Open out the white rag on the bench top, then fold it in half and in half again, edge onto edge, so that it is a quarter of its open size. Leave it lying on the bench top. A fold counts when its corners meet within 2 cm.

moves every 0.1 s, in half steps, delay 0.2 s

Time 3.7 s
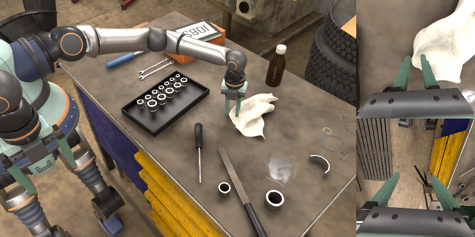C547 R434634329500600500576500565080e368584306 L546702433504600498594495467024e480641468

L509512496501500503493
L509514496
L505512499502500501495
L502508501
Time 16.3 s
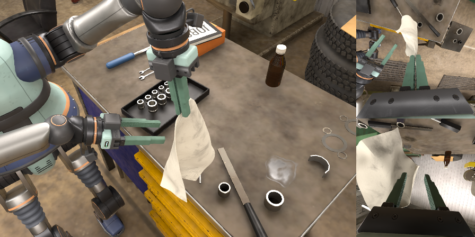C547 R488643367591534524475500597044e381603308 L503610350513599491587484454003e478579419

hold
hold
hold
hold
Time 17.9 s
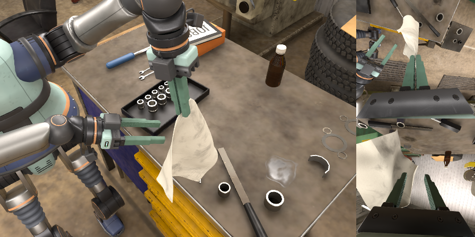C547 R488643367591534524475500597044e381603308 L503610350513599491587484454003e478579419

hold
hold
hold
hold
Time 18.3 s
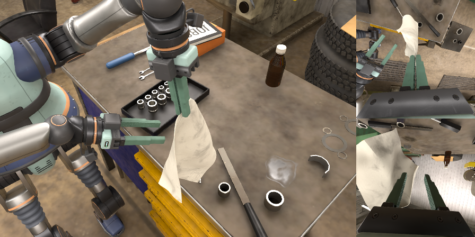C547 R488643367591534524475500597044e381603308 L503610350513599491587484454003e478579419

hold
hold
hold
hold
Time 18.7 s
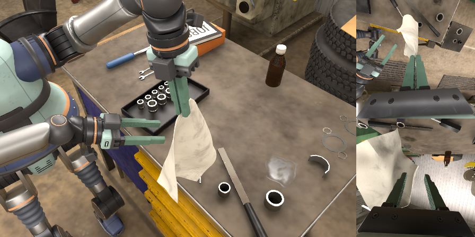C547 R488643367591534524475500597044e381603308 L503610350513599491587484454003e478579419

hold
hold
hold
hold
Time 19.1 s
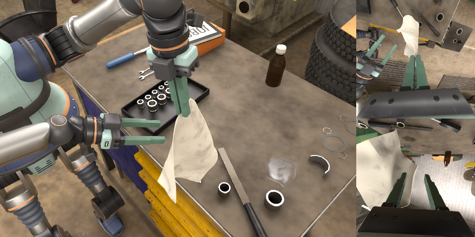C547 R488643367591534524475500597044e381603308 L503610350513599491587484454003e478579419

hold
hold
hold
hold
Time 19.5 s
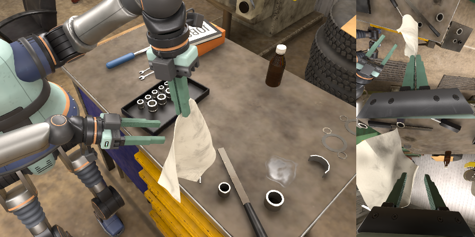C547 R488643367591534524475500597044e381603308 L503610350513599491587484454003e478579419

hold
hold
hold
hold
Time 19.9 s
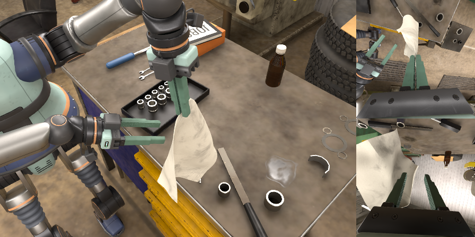C547 R488643367591534524475500597044e381603308 L503610350513599491587484454003e478579419

R510504503 L497498498
R521510508 L490494497
R535516512 L481492493
R545518515500500500487 L475490492
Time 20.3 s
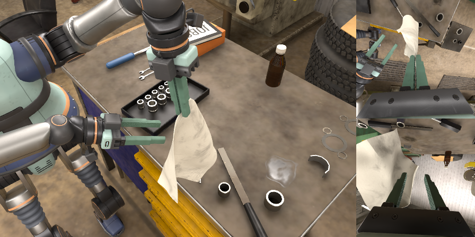C547 R489644367591534524475500597044e382604308 L503610350514599491587484454003e478579419

R540516515e525524524 L478490494
R527510509 L486494496
R513504505 L492498498
L497498498
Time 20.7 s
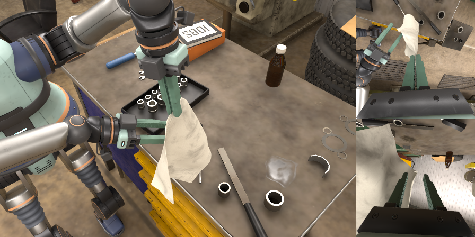C547 R497647370591535524475500597034e388607314 L498608349514599491587484454003e477578418

hold
R498500499500500500484
hold
hold
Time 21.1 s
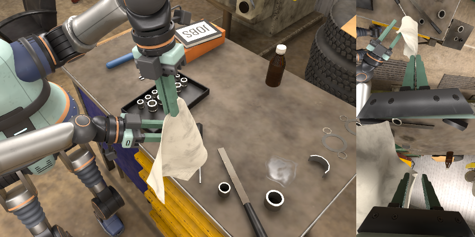C547 R499648371591535524475500597031e389609315 L497607348514599491587484454003e477578417

hold
R501500498500500500485
hold
R500500500
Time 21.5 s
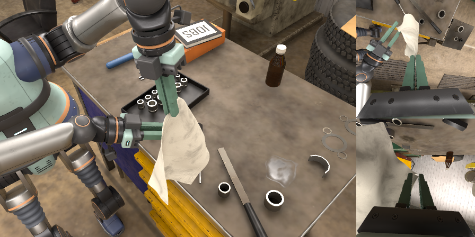C547 R499648371591535524474500597015e389609315 L497607348514599491587484454003e477578417

hold
hold
hold
hold
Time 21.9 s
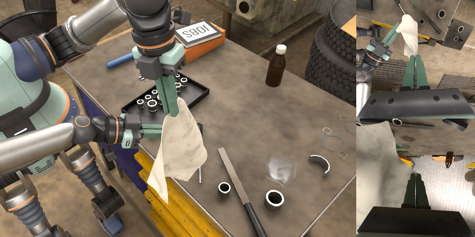C547 R499648370591535524474500597002e389609315 L497607348514599491587484454003e477578417

hold
hold
hold
hold
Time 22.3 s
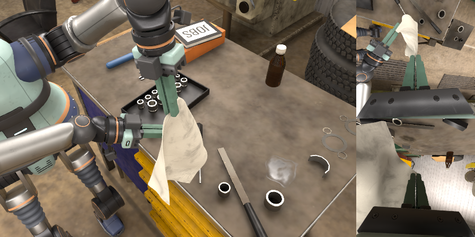C547 R499648370591535524474500597002e389609315 L497607348514599491587484454003e477578417

hold
hold
hold
hold
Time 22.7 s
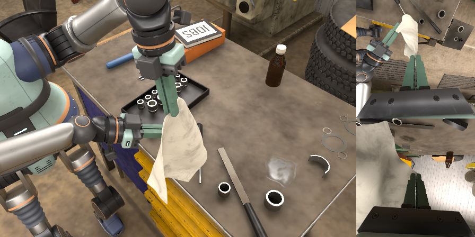C547 R499648370591535524474500597002e389609315 L497607348514599491587484454003e477578417

hold
hold
hold
R501500498 L508500502497490501500e497496505
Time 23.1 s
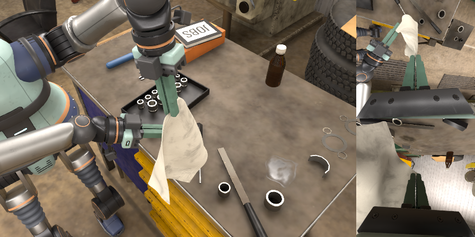C547 R499648370591535524474500597002e389609315 L497607348514599491587484454003e477578417

R505498496496500500500 L519500504495476501500e498496508
R507496492493502500500 L533500508492454502500e502500508
R509496489490502501500 L545502511489436503500e505502510
R510496487488502500500 L550504514486430503500e506504513
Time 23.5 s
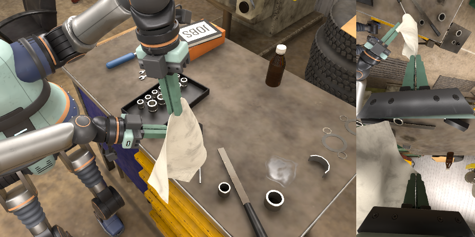C547 R499648370591535523475502597002e389608315 L500607349514599490592484466003e476577418

R510494487488502500500 L553504516485426502500e507504516
R511490486488504500500 L556506520484424504500e506506517
R511490486486504501500 L557508522482422503500e509506520
R514490485486502501500 L559510526482422503500e510508522
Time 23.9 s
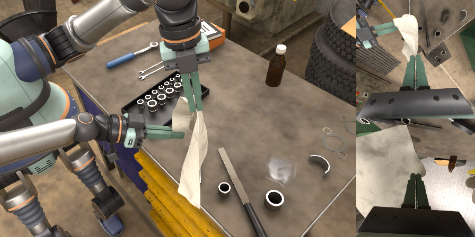C547 R501646367591537519476510597002e390604318 L511608352518598487597485519003e477578421

R516486484486502501500 L557512530482424503500e511508525
R516484481484502500500 L557518534481424505500e510510530
R517480480484502500500e504474524 L559522538480424507500
R519480481483502501500e505482522 L556524538477426507500
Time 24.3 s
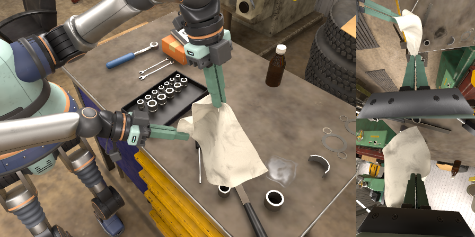C547 R505644364591539513478520595002e391598322 L523611358523596485571494570003e479580425

R520482482483502501500e505486522 L555528540476424509500
R519482484485502502500e505488522 L551532543477426512500
R520478482485502502500e505490522 L549536543476428513500
R521478480485500502500e507494520 L546542544473428514500
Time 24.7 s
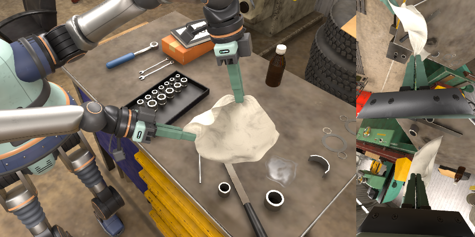C547 R509640359591541507479532592002e392593327 L536616367526595482523513597003e482583433

R522476483485500502500e508500519 L543544545472428516500
R521476485485500502500e508504514 L539544544474432517500
R518478485485500502500e508506514 L536542540475436515500
R514486488490500501500e507508509 L526532530481452512500
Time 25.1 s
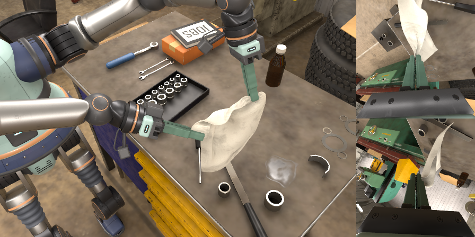C547 R513635356590543502479541588002e393592332 L545625376527593476469532590003e485589442

R510492492493500500500e507510504 L516522519488468509500
R506494494 L508510510493484503500
hold
hold
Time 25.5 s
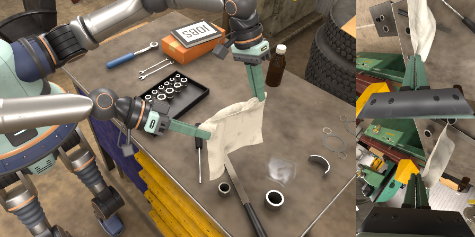C547 R516632353590544499478547585002e395594334 L550632382527592472441539571003e486593448

hold
hold
hold
hold
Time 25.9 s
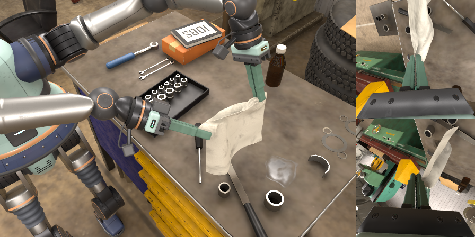C547 R516632353590544499478547585002e395594334 L550632382528592472441539570003e486594449

hold
hold
hold
R498500499
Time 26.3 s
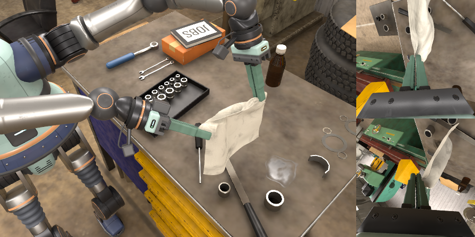C547 R516632353590544499478547585002e395594334 L550632382528592472441539570003e486594449

hold
hold
hold
hold
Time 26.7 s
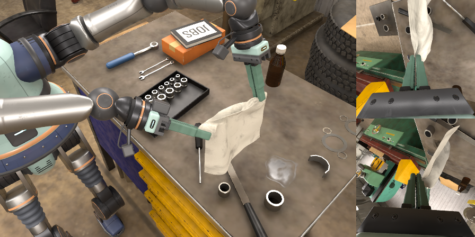C547 R516632353590544499478547585002e395594334 L550632382528592472441539571003e486594449

hold
hold
hold
hold
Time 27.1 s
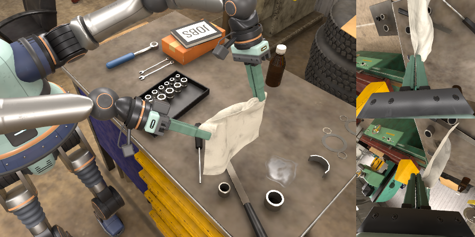C547 R516632353590544499478547585002e395594334 L550632382528592472441539571003e486594449

hold
hold
hold
hold
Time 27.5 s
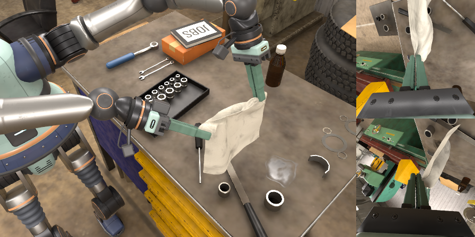C547 R516632353590544499478547585002e395594334 L550632382528592472441539571003e486594449

hold
hold
hold
hold
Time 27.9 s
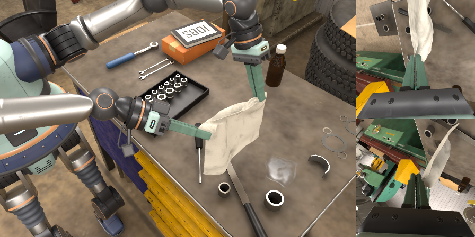C547 R516632353590544499478547585002e395594334 L550632382528592472441539571003e486594449

hold
hold
hold
R505514496499500502500 L505516499
R509534493 L509534496
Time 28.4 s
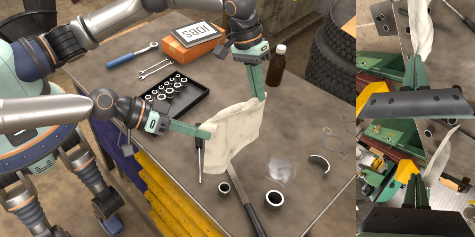C547 R516632353590544499478547585002e395594334 L550632382528592472441539571003e486594449

R509558496500500504500e514550492 L510558499498498499500
R507574504500498507500e514572485 L505574508497498498500
R493578524501496505500e510556487 L490578529494500499500e501554557
R476574548502496504500e502530492 L476572551494500499500e491562581
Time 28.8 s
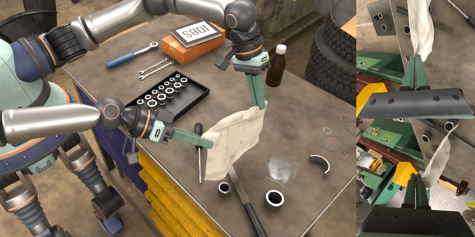C547 R518641353588547499477547585002e397600333 L552641382528592472441540570003e486597450

R463566566504494505500 L464564572494500499500e477562593
R457558572506494506500 L456558576494500499500e464560595
R456558569506494506500 L456558576497500498500e456566588
R459558569507492509500 L458558573497500498500
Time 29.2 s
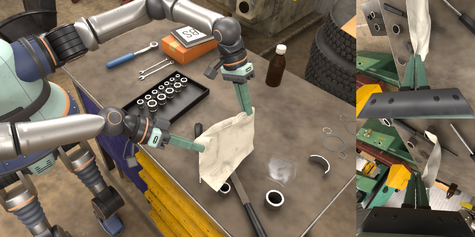C547 R512656363587550503472544585002e398608331 L545656393529590467441544568003e484608465

R462560568507492509500e504540500 L461560572498498496500
R462562568507492509500e504562498 L463560573499498495500
R463562566509492508500e501576498 L464558572500498496500e433564558
R464562564509492508500e498582503 L461562572500498496500
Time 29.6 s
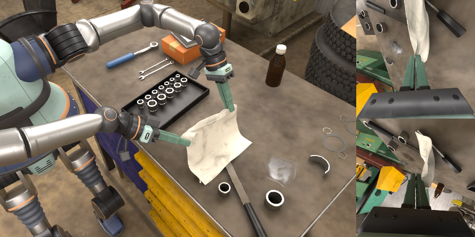C547 R504669379583554510465538586002e399614331 L537669408531588464442547567003e474624482

R464562560509492505500e494582506 L462566568501498494500
R464562556507492504500e490574508 L461572561
R466556545508492502500e490556505 L462572552502500497500
R470550538508492502500e489544503 L464572544504500498500
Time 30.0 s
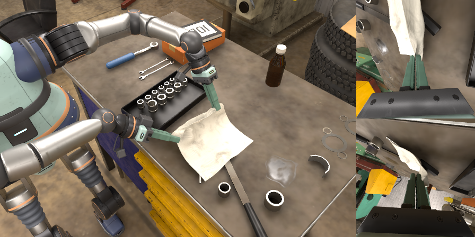C547 R496682393580557518459531586002e398631332 L528682422535587464444550566003e459638493

R477536526506494501500 L474556531
R485524514503494502500 L484538519503498499500
R492512505 L491520511
hold
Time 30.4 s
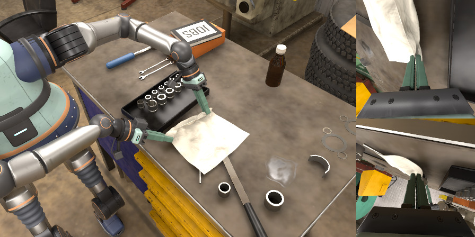C547 R490691400578557525454526585002e397641334 L521695430535587465444550567003e447644498

hold
R499500497
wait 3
R500498496490492497500 L503500502499500497500
R500496496477484491500 L502500504496500495500
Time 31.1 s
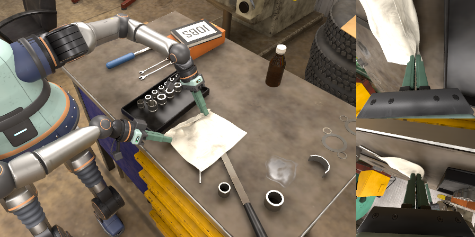C547 R489693401578558526453525584002e396642334 L520697430535587465444549567003e445644499

R499494497460470485500e504486498 L500498504493498491500
R501494498443458482500e499494497 L499496506491498488500
R501496498441458481500e498498496 L499496506489500487500
R501496498449462484524e499494495 L498498508490500489519
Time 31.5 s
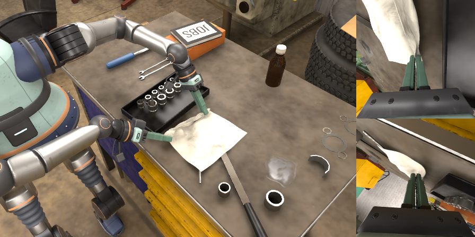C547 R489692401578557526443546568002e397639333 L520697431539584462446554564003e442645499

R499498497471476490500 L498500508492500493500e478502505
R498498496489492496531 L499498509498500496500e489490507
R491492495497498498500 L496492511500500500500e491488507
R485484491498498499519e498474480 L492486516503500502503
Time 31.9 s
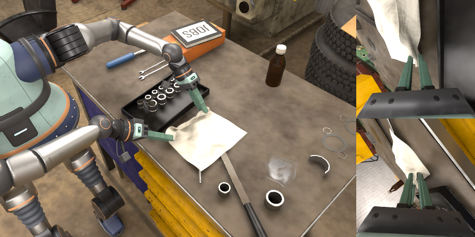C547 R489691400578557527437568537016e397639333 L520696432545578457450562561017e435648501

R470470480502502501500e498452468 L493472519510506503500
R460456466507508504500e492434455 L496458519519516504500
R455444454520524510500e481440446 L504446512531534500500
R453438446535540516510 L514440504543550495534
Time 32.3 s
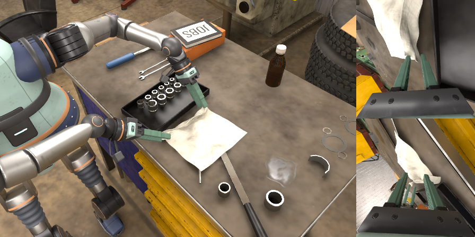C547 R484686397578557526437568538040e397633328 L518692436542581460451558566024e434645502

R456430441541548520500 L523438493550564495500
R463428441542548523500 L527446486549570497500e590452470
R470428445537542520500 L531460484543572502500e590462459
R477432449530534516500 L532474482534572509500
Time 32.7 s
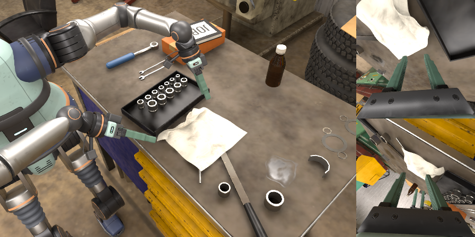C547 R475672385577561518446548569050e391624317 L522679437532591473485533593047e447634501

R486438454524524514500 L531488476529570513500
R491436457521520512500 L530498474527570516500
R494442464516516512500 L527506474525564517500
R496448467514516511500 L525510478521560515500
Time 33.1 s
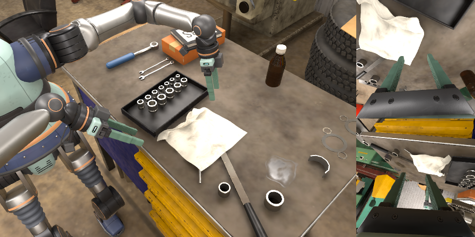C547 R470658374573567514460525588050e385619309 L529675432514598486536508593058e466626491

R498462476512512507500 L519510484517546510500
R500476484509508505500 L513508489511530504500
R500488493 L508504495506514501500
hold
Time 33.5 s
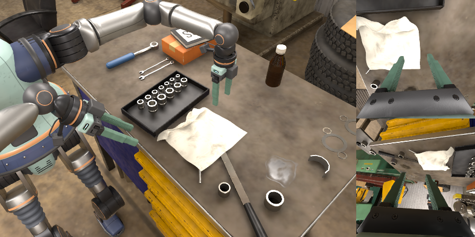C547 R470648368570570514468513594050e382613306 L534676428501600498568501573058e478619477

hold
L500500500500500500500
hold
L501502498499496497482
L501520491496478491500
L502538485492458481500
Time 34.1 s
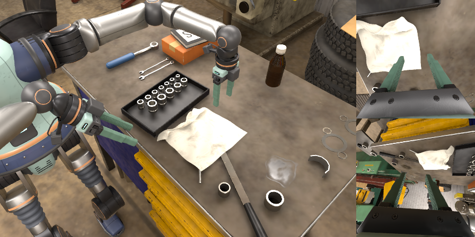C547 R470647368570571514469512594050e382612306 L534677428500600500571500571058e480619475

L502550480491444476500
L502554478489436472500
L503554476489436472500
L503554479488440474500
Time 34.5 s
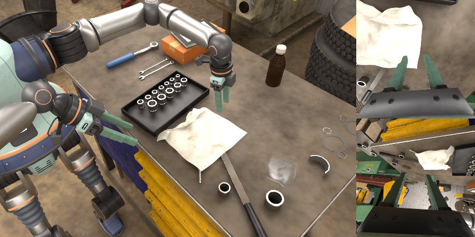C547 R470647368570571514469512594050e382612306 L535684425513599497549496587040e477620478

L503552483490456482500
L501548491495474490500
L500538496
L501524498
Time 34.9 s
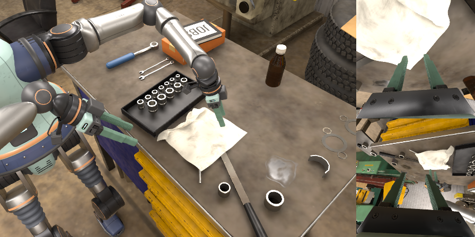C547 R470647368570571514469512594050e382612306 L535696420531595498509499600040e477621479

L500512500500498500500
hold
L499506502
hold
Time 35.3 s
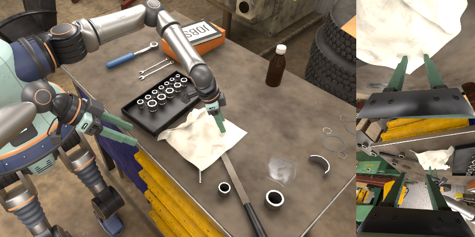C547 R470647368570570514469512594050e382612306 L535701419533594499504500600040e478622477

hold
L502506504
L522504511499502502500
L544502517
L558498521500502500500
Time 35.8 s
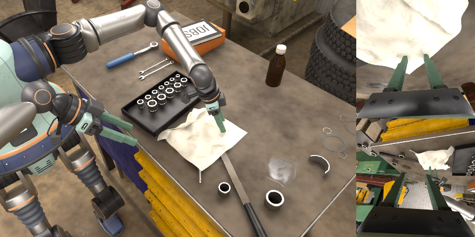C547 R470647368570570514469512594050e382612306 L536701420533594498504500600040e478622477

L563494524500504500500
L565490523500504500500
L564490522500504500500
L564492522
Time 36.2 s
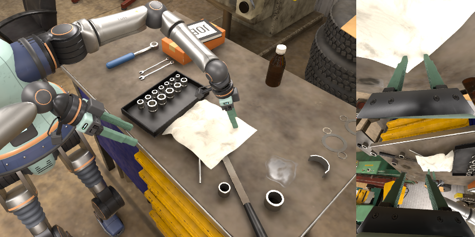C547 R470647368570571514469512594050e382612306 L548700424533594498506500600040e480622475

L565498523500502500500
L567502521500504500500
L567504521
L562504521498502499500
